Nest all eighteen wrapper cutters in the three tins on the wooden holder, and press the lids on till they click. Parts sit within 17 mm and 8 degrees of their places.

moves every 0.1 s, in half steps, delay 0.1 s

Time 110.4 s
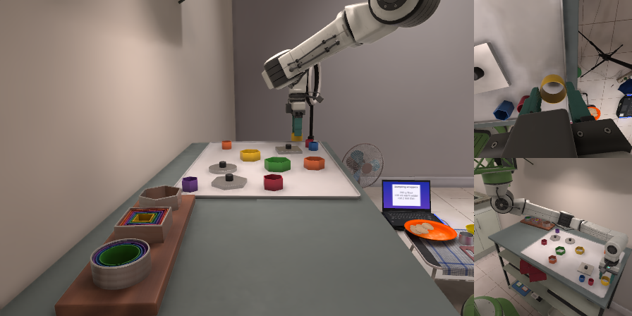C514 R559558586500600500502500600046e532496506

R475436445e446484460
R464460417e432498435
R457482402e430512418
R457496397e439520412
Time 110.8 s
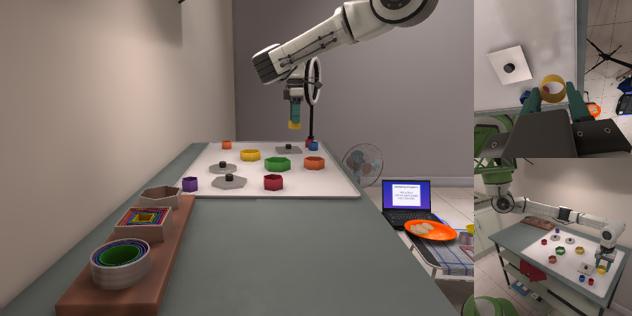C514 R552546573500600501502499600046e519495494

R456500395
R454500396
R456500398e457514402
R457500397e453488401
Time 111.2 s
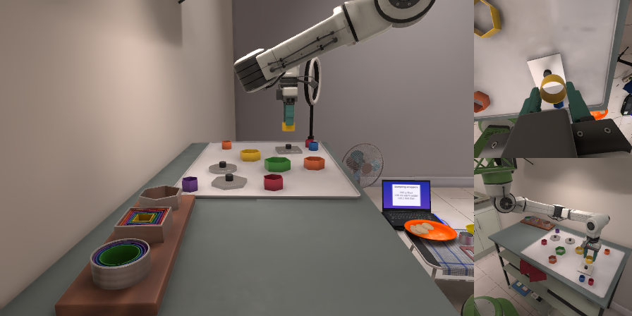C514 R543546551500600501502499600046e508499473

R454502396e457484397
R454502396e469496392
R454500396e480504390
R457500397e486502387
